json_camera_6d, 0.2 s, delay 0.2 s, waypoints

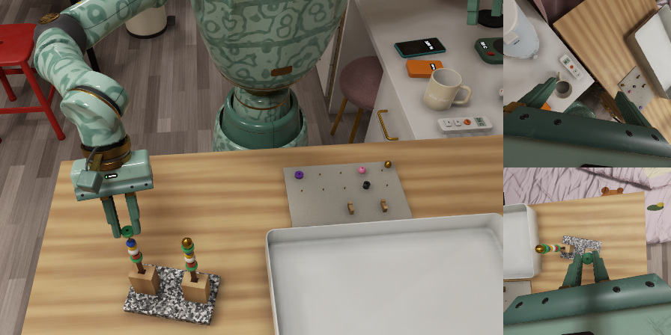R -200 95 746, 7 88 47, -97 16 -15, 20. L 527 -345 1057, 10 90 42, -74 35 -57, 110. Base. Camera 874, 0 -64 -77
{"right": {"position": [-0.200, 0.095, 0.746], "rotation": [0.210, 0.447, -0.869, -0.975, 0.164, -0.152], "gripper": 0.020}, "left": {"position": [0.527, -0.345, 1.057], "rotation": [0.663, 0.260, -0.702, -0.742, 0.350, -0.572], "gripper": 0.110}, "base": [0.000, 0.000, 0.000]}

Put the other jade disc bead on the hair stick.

{"right": {"position": [-0.200, 0.099, 0.750], "rotation": [0.221, 0.450, -0.865, -0.972, 0.169, -0.160], "gripper": 0.000}, "left": {"position": [0.527, -0.345, 1.057], "rotation": [0.663, 0.260, -0.702, -0.742, 0.349, -0.572], "gripper": 0.110}, "base": [0.000, 0.001, 0.001]}
